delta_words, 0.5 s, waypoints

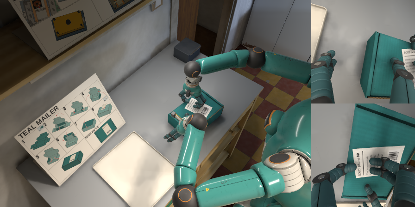R 165 1091 818, 8 100 -5, 85 -9 -52, 26, tips 0 -23 129, 12 21 130, -12 21 130. L 88 1097 692, -27 85 45, 63 -20 75, 126, tips 0 75 145, 12 -73 147, -12 -73 147. Base. Camera 2008, -1 80 60, 100 1 0

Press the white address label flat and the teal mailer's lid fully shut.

R right 4 up 2 near 2 ccw 1 open 2t500500501i500501500m500500501 L down 8 near 1 tipnear 2 tipleft 1 close 9t500493502i500500500m500500500 B500500500
